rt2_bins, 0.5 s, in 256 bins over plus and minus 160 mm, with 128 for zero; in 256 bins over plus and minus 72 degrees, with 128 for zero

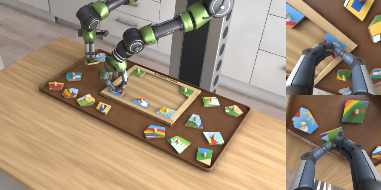R 315 -340 75, 0 0 -100, 76 65 0, 2, tips 0 -11 145, 12 9 147, -12 7 147. L 406 -132 39, 1 2 -100, 51 -86 -1, 3, tips 0 10 145, 12 -8 146, -12 -11 146. Base. Camera 1420 594 963, -68 -40 -61, -53 85 4

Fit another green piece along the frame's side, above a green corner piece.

0 122 181 129 129 129 196 255 128 128 128 128 128 128 128 128 128 133 139 153 128 128 131 213 128 131 128 128 124 128 128 125 128 128 128 128
